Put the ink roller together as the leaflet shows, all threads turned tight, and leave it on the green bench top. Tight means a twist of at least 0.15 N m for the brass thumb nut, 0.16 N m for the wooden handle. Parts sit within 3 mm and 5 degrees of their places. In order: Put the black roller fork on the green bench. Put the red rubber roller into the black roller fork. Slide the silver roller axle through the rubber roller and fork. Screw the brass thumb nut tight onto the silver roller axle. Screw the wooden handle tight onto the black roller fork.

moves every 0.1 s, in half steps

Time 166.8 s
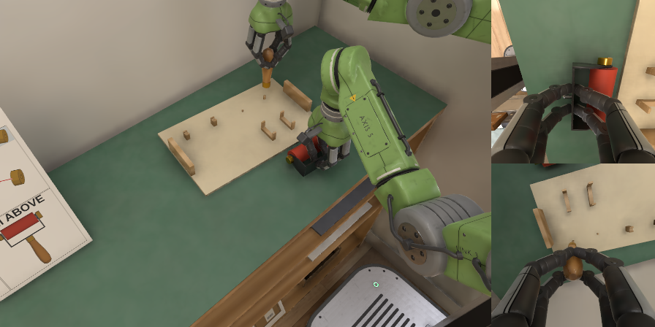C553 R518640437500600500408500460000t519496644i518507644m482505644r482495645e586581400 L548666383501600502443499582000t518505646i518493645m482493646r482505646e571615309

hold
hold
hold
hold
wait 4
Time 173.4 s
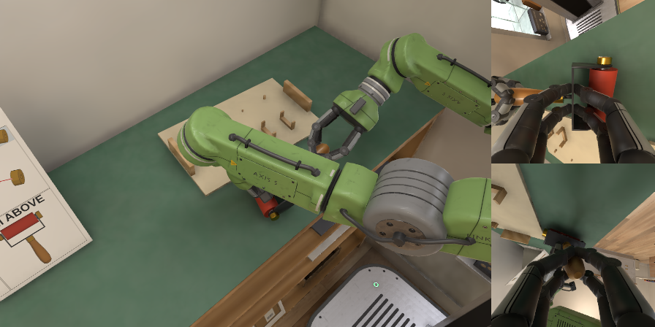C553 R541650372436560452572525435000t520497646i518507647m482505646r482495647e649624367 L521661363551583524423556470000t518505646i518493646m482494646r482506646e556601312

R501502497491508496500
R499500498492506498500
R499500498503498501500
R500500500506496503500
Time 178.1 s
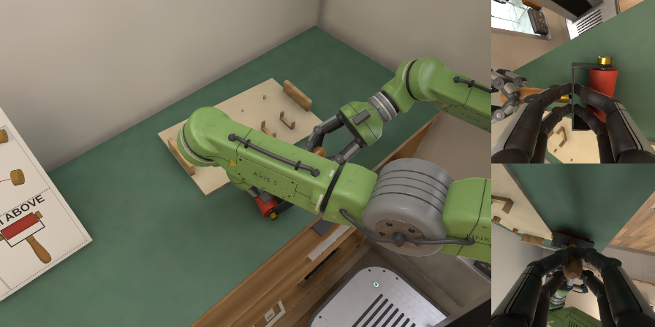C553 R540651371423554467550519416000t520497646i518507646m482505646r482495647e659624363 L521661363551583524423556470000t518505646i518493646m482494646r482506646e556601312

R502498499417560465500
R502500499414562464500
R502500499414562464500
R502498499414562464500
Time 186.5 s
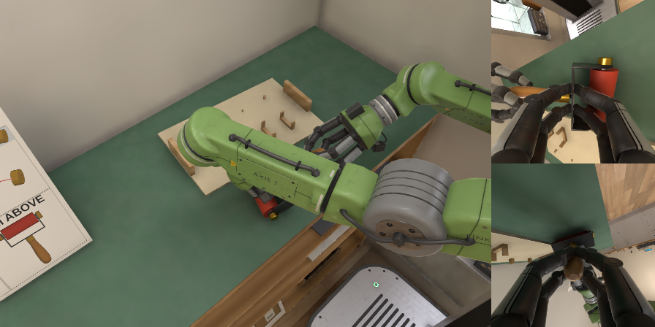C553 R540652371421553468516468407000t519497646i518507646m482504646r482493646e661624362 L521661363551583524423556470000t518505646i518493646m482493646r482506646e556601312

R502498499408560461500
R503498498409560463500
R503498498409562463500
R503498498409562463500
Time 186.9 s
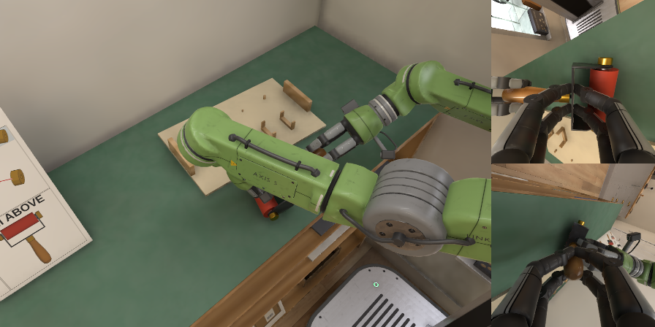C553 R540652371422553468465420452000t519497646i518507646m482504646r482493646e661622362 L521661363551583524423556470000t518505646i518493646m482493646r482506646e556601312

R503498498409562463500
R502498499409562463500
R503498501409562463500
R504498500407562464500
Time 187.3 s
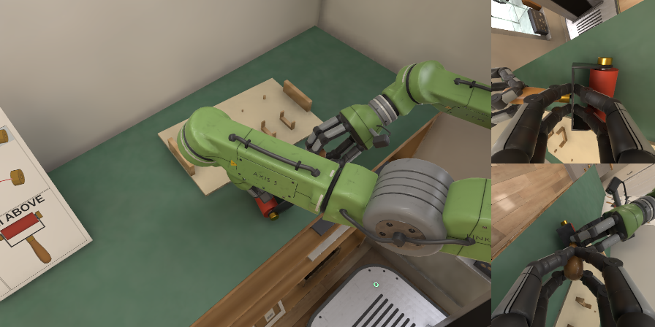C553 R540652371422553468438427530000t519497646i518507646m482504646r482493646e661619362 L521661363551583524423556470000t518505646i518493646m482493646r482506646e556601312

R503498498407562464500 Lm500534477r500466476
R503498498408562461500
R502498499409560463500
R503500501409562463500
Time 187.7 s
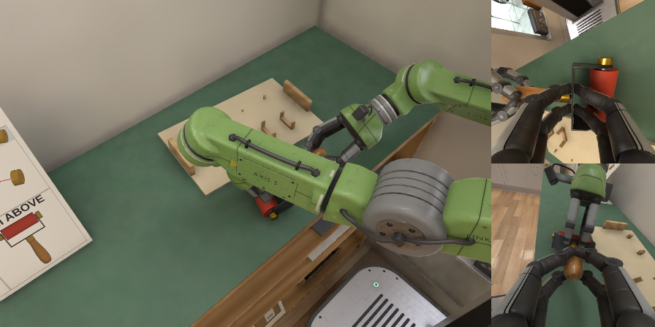C553 R540652371422553467454486587000t519497646i518507646m482504646r482493646e660616362 L521661363551583524423556470000t518505646i518493646m482493646r482506646e556601312

R503498501409562463500
R503498498409562463500
R503498498412560464500
R503498498442538476500
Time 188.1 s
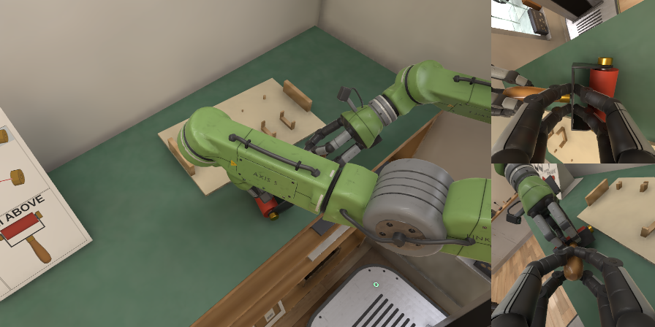C553 R540652371422553468501553585000t519497646i518507646m482504646r482493646e660612362 L521661363551583524423556470000t518505646i518493646m482493646r482506646e556601312

R503498498477516493500i500477487m500476486r500524487
Rt499510494i500483491m500483490r500517491
R504498500500500500500t499496498i500498497m500500497r500502497
Rt499486501i500510501m500513501r500490501
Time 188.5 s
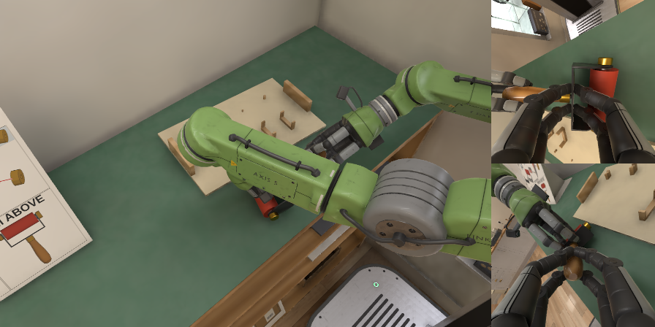C553 R540652371421552468509561578000t519495645i518507645m482504645r482493646e660611362 L521661363551583524423556470000t518505646i518493646m482493646r482506646e556601312

R502498499t499485501i500512501m500515501r500488501
Rt500486502i500513502m500514502r500488502
Rt500494501i500506501m500507501r500494501
Rt500499500r500498500
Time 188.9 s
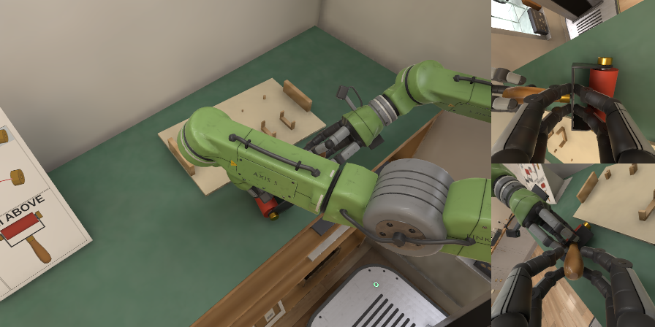C553 R540652371421552467508561578023t518480647i518519647m482519647r482481647e660611362 L521661363551583524423556470000t518505646i518493646m482493646r482506646e556601312

Rt500502500i500499500
Ri500499500
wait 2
R504498500518488508500
R505498501540474516500
R505498501561458525500
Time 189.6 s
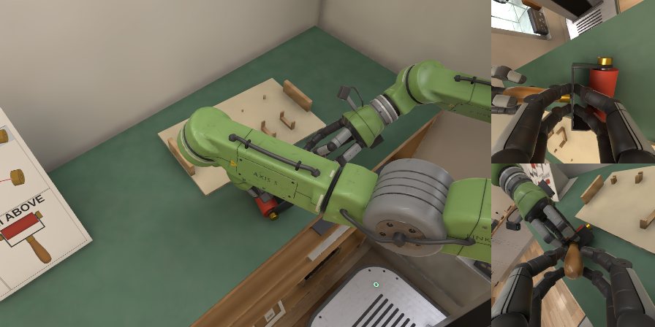C553 R540652371421553468498550586022t518481647i518519647m482519647r482481647e661612362 L521661363551583524423556470000t518505646i518493646m482493646r482506646e556601311

R503498501577448534500
R502498499586444536500
R502498499587442535500
R502498499587442535500
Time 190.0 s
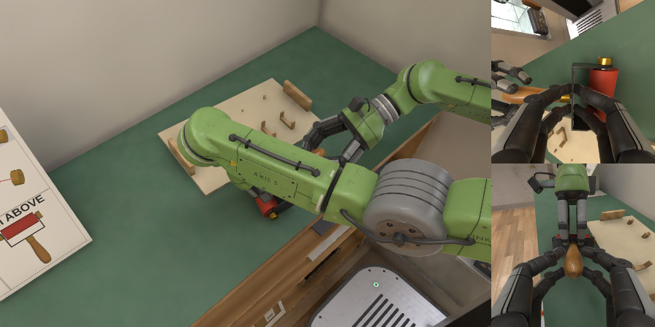C553 R540652371422553468456489589022t518481647i518519647m482519647r482481647e661615362 L521661363551583524423556470000t518505646i518493646m482493646r482506646e556601311

R502500499586442536500
R502500499586440536500
R502498499587442537500
R502498499588442536500
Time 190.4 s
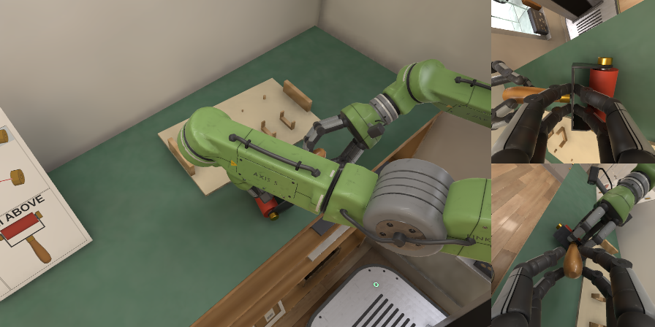C553 R540652371421552468438431538022t518481647i518519647m482519647r482481647e661619362 L521661363551583524423556470000t518505646i518493646m482493646r482506646e556601311

R503500498587442535500
R502498499586442536500
R502498499586442536500
R502498499587442535500
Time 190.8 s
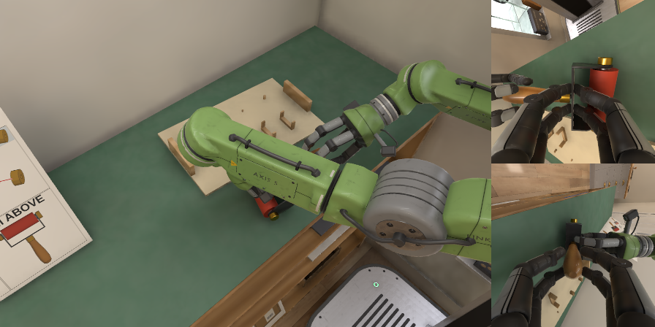C553 R540652371421553468459416463022t518481647i518519647m482519647r482481647e661621362 L521661363551583524423556470000t518505646i518493646m482493646r482506646e556601311

R502500499587442535500
R502500499586442536500
R502498499586442536500
R503500498587442535500
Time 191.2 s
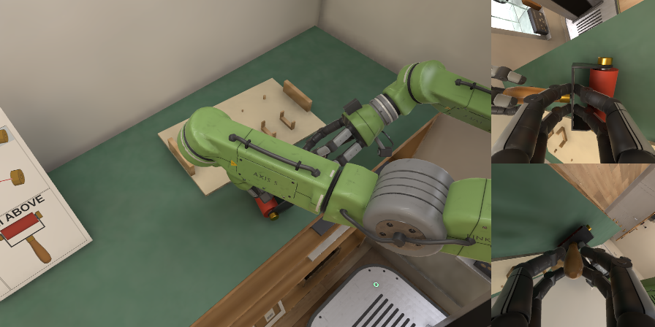C553 R540652371421553468505454411022t518481647i518519647m482519647r482481647e661624362 L521661363551583524423556470000t518505646i518493646m482493646r482506646e556601311

R502498499588442536500
R502498499587442537500
R502498499586442536500
R501500497587442535500
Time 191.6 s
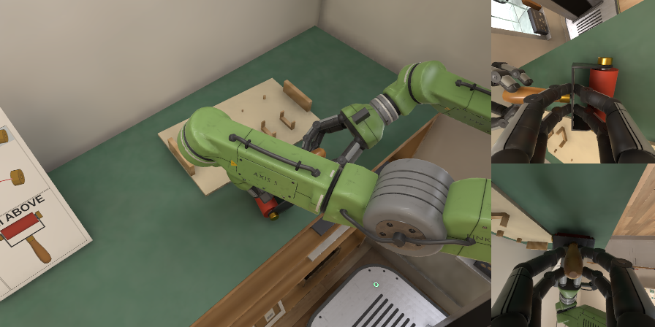C553 R540652371421553468549521415022t518481647i518519647m482519647r482481647e661625362 L521661363551583524423556470000t518505646i518493646m482493646r482506646e556601311

R499502498582446533500t500503500i500497500m500497500r500503500 Lt500479488i500532478r500467477
R501500497552466521500t500505500i500495500m500495500r500505500
R502500499518488508500t500505500i500495500m500495500r500505500
R502498499504498502500t500505500i500495500m500494500r500505500
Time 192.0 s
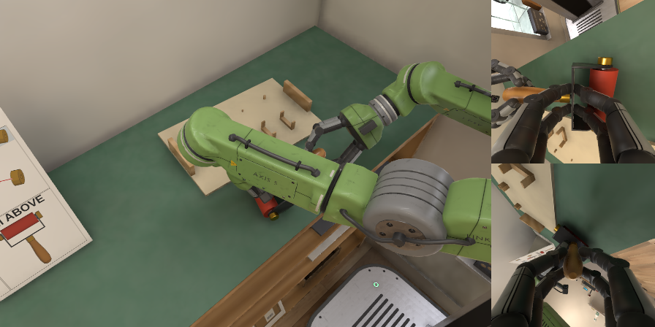C553 R540652371421553468561557445013t518485647i518515647m482516647r482484647e660626362 L521661363551583524423556470000t518505646i518493646m482493646r482506646e556601311

Rt500505500i500495500m500494500r500505500
Rt500505500i500495500m500494500r500505500
Rt500505500i500495500m500494500r500505500
Rt500506500i500494500m500494500r500505500
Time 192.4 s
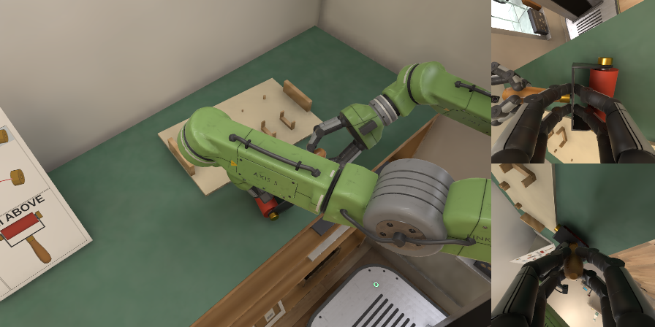C553 R540652371421552468561558445003t518491647i518510647m482509647r482489647e661626362 L521661363551583524423556470000t518505646i518493645m482493646r482506646e556601311

R503500498t500500499i500494500r500501500
Rt500505498i500493497m500493497r500507497
Rt500511494i500484491m500484491r500516492
Rt500517491i500479487m500478487r500524487
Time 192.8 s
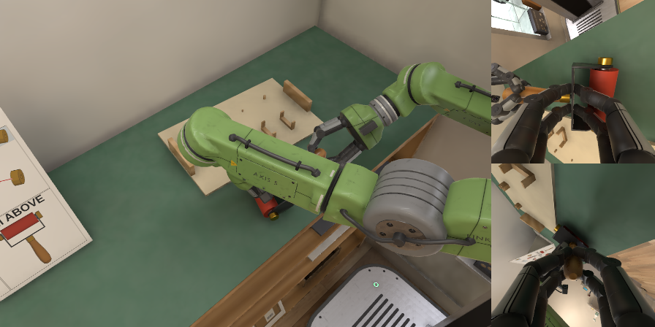C553 R540652371421552468561558445000t519494646i518507647m482505646r482491647e661626362 L521661363551583524423556470000t518505646i518493645m482493646r482506646e556601312

R502498499t500512494i500483491m500484491r500519491
Rt499513493i500481489m500482490r500521489
Rt499511495i500483491m500485492r500518491
hold
R504498500494504497500
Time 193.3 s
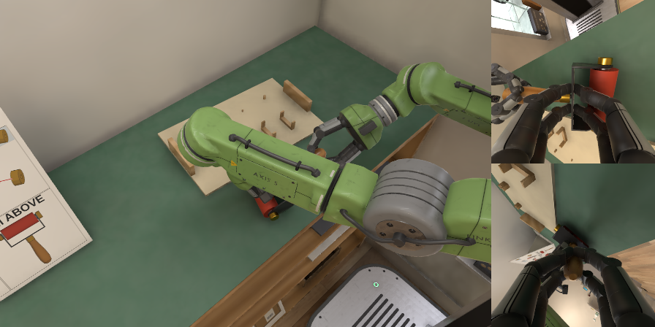C553 R540652371421553468561557445000t519495646i518506646m482504645r482492646e661626362 L521661363551583524423556470000t518505646i518493645m482493646r482506646e556601311

R504498500463524484500
R503498498430548471500t499512494i500482490m500483491r500519490
R502498499412560464500t499514493i500480489m500481489r500522489
R504498500406562462500t499516492i500477487m500479488r500524487
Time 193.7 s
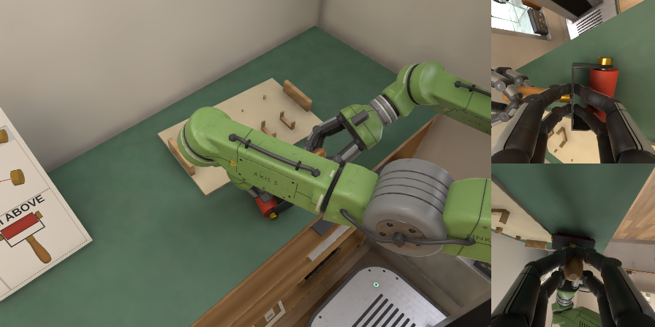C553 R540652371421553468542507409000t519495646i518506646m482504645r482493646e661625362 L521661363551583524423556470000t518505646i518493645m482493646r482506646e556601311

R504498500407562464500t499516491i500476486m500477486r500525486
R502498499409562463500
R502498499409560463500
R502498499409560463500
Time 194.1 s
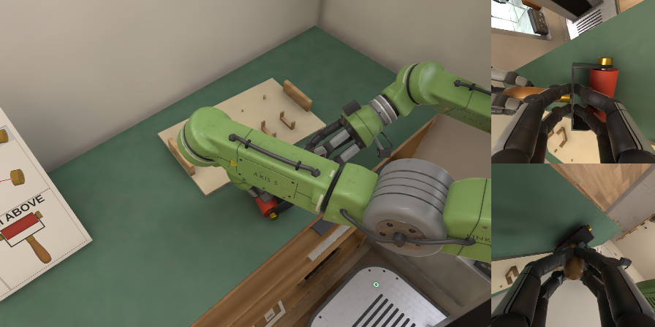C553 R540652371421553468493441420000t519496645i518506646m482504645r482493646e661624362 L521661363551583524423556470000t518505646i518493645m482493646r482506646e556601312

R504498500409562463500
R504498500406562462500
R503498498407562464500
R502498499409562463500
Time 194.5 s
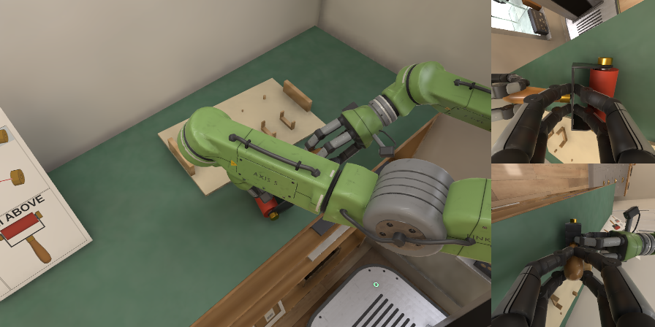C553 R540652371421553468449415486000t519496645i518506646m482504645r482493646e661621362 L521661363551583524423556470000t518505646i518493645m482493646r482506646e556601311

R502498499408562461500
R504498500409560463500e500478500 Le500502500
R504498500409562463500
R503498498409562463500
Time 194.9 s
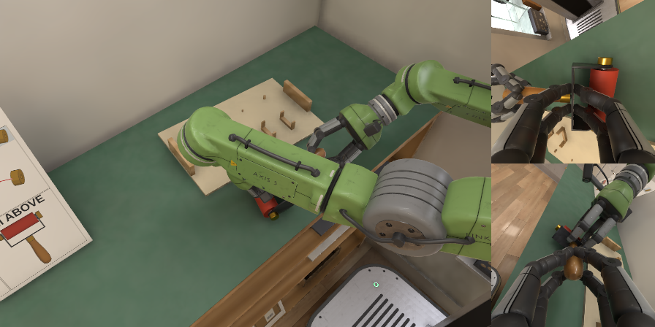C553 R540652371422553468440449561000t519496645i518506646m482504645r482493646e660617362 L521661363551583524423556470000t518505646i518493645m482493646r482506646e556601312

R503498498409562463500
R504498500407562464500
R503498501407562464500
R503498501409562463500
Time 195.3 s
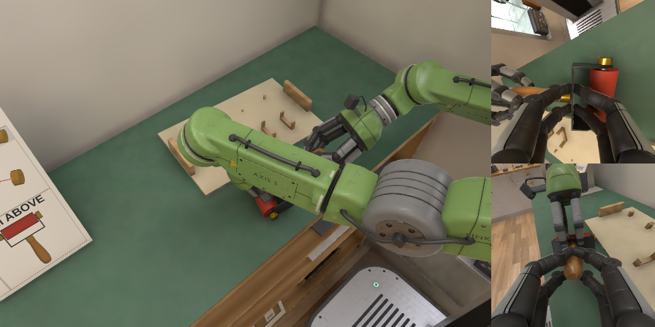C553 R540652371421552467473518594000t519496645i518506646m482504645r482493646e660614362 L521661363551583524423556470000t518505646i518493645m482493646r482506646e556601311

R503498498409562463500
R503498498414558464500
R504498500446536478500
R504498500480514493500m500478486
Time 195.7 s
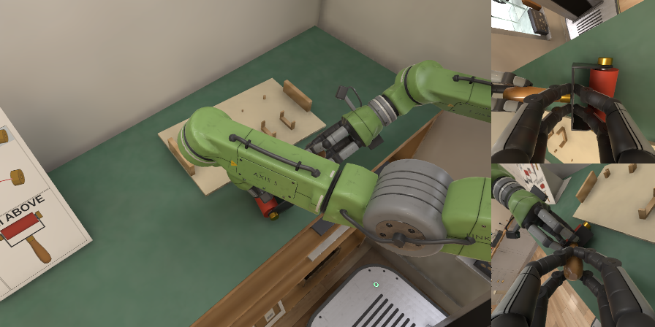C553 R540652371421552467510564576000t519496645i518506646m482504645r482493646e660611362 L521661363551583524423556470000t518505646i518493645m482493646r482506646e556601311

Rt499509495i500484491m500486492r500516491
Rt499496499i500500497m500502498r500501497
Rt499487501i500511500m500514501r500490500
Rt499486501i500513501m500516501r500488501
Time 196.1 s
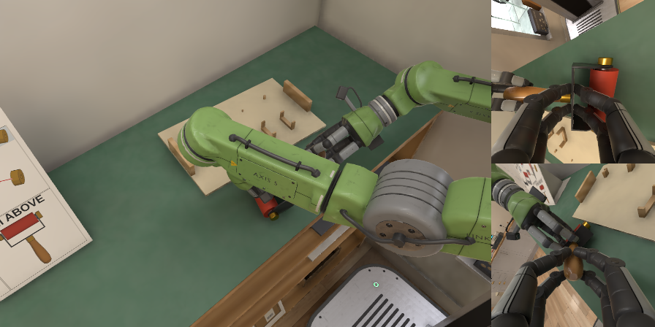C553 R540652371421552467511564576007t518488646i518511645m482510645r482488645e660611362 L521661363551583524423556470000t518505646i518493645m482493646r482506646e556601311

Rt500487502i500514502m500516502r500487502
R502498499t500495500i500508501m500507501r500494501
Rt500499500i500502500m500501500
Rt500501500i500499500m500498500r500501500
Rt500501500i500498500
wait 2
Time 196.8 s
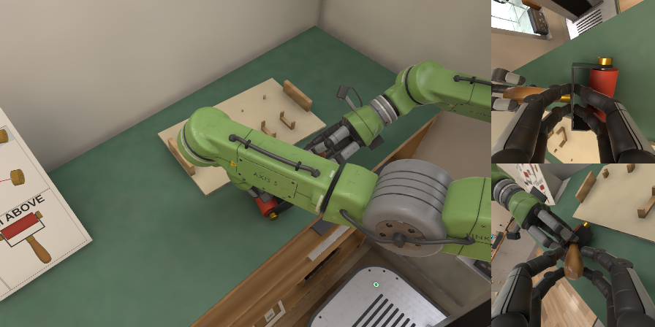C553 R540652371421552468511564576023t518480646i518519646m482519646r482481646e660611362 L521661363551583524423556470000t518505646i518493645m482493646r482506646e556601311

R503498501518488508500
R504498500540474516500
R504498500562458524500
R502500499578448531500
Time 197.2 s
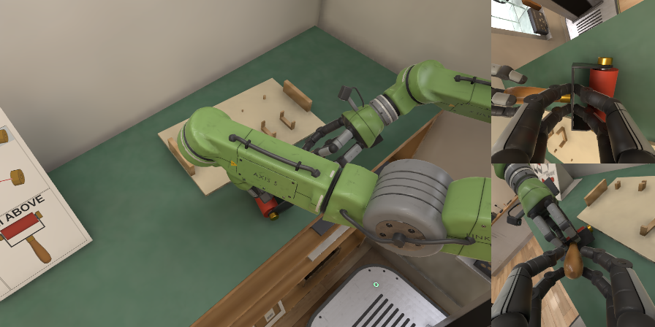C553 R540652371421553468490541591022t518481646i518519646m482519646r482481646e661612362 L521661363551583524423556470000t518505646i518493645m482493646r482506646e556601311

R502500499586444536500
R502500499586442536500
R502498499587440535500
R502498499588440536500
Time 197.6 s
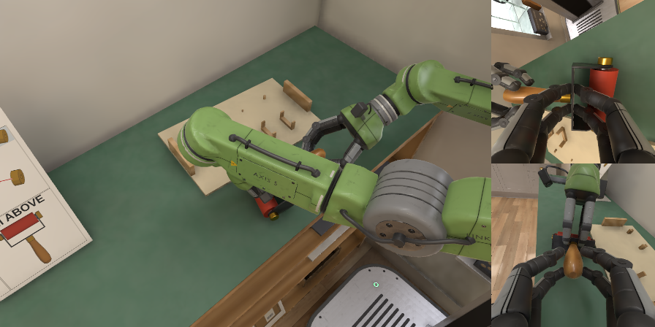C553 R540652371422553468449475582022t518481646i518519646m482519646r482481646e661616362 L521661363551583524423556470000t518505646i518493645m482493646r482506646e556601311

R502498499587442537500
R502498499586442536500
R503500498587442535500 Lm500534476r500467478
R502500499588442536500
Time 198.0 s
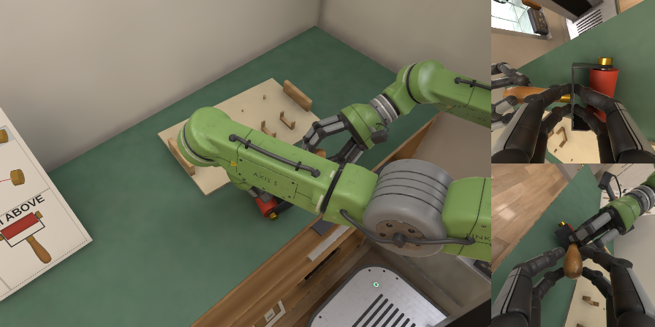C553 R540652371421553468439424522022t518481646i518519646m482519646r482481646e661619362 L521661363551583524423556470000t518505646i518493645m482494646r482506646e556601311

R502500499588442536500
R502498499587442535500
R503498498587442535500
R503498498586442536500
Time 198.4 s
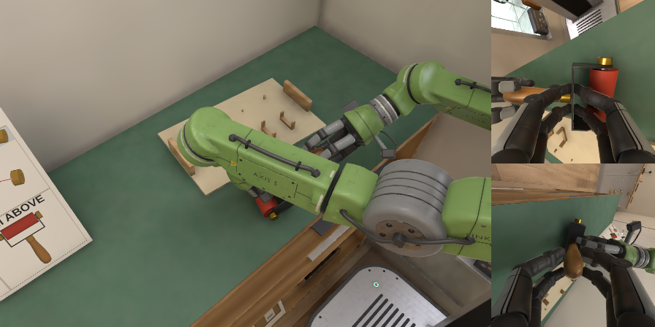C553 R540652371421553468468421448022t518481646i518519646m482519646r482481646e661621362 L521661363551583524423556470000t518505646i518493645m482494646r482506646e556601311

R502498499586442536500
R502498499587442535500
R502500499588442536500
R502500499588440536500
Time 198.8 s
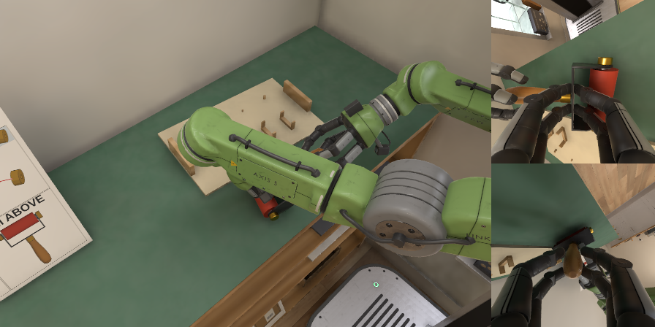C553 R540652371421553468516468407022t518481646i518519646m482519646r482481646e661623362 L521661363551583524423556470000t518505646i518493645m482494646r482506646e556601311

R502498499588442536500
R502498499587442535500
R501500497587442535500
R501502497582446533500t500502500i500497500m500498500r500503500
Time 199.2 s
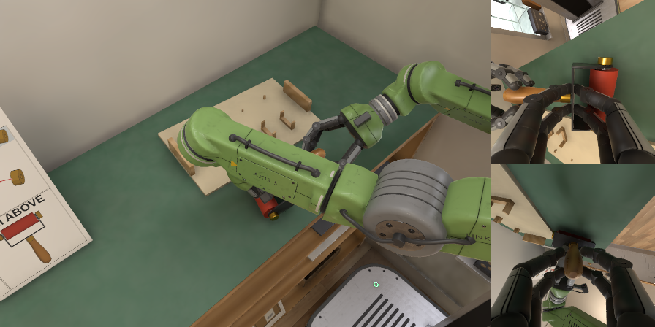C553 R540652371421553468555536424022t518481646i518519646m482519646r482481646e661625362 L521661363551583524423556470000t518505646i518493645m482494646r482506646e556601311

R501500497553466523500t500505500i500495500m500496500r500505500
hold
R502500499503498501500t500505500i500495500m500496500r500505500
Rt500505500i500495500m500496500r500505500
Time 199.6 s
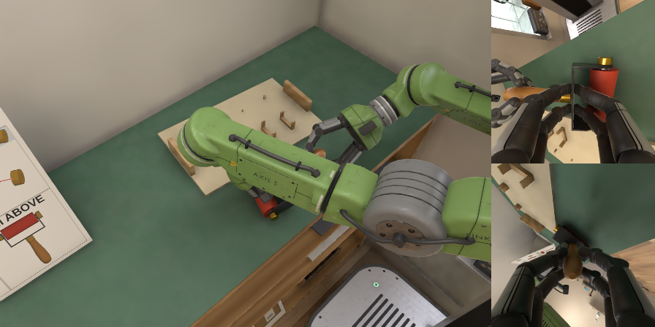C553 R540652371421553468560557444012t518486646i518514647m482515646r482486647e661625362 L521661363551583524423556470000t518505646i518493645m482494646r482506646e556601311

R502498499t500505500i500495500m500496500r500505500
Rt500505500i500495500m500496500r500505500
Rt500505500i500495500m500496500r500505500
Rt500505500i500495500m500496500r500505500
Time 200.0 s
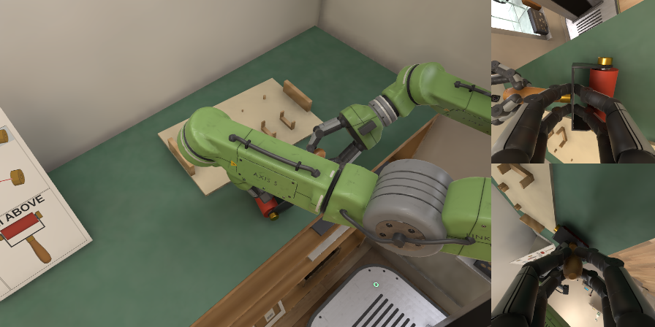C553 R540652371421553468560557444001t518492647i518509647m482511646r482491647e661625362 L521661363551583524423556470000t518505646i518493645m482494646r482506646e556601311

Rt500504500i500495500m500495500r500505500
Rm500495500
Rt500501500i500497499m500497500r500503499
Rt500509496i500486494m500489495r500513494
Rt500515492i500477488m500480489r500522488
Rt500520489i500471483m500474484r500529483
Rr500527484
Rm500476486
hold
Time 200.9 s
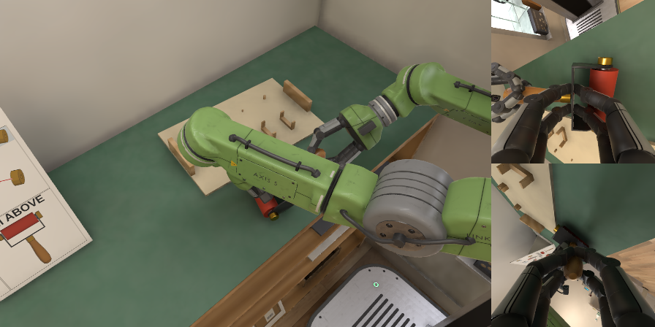C553 R540652371421553468560557444000t519496646i518507647m482506646r482495647e661625362 L521661363551583524423556470000t518505646i518493645m482494646r482506646e556601311

R502498499495504499500
R502498499461524485500
R503500498427548471500
R503500498412558464500
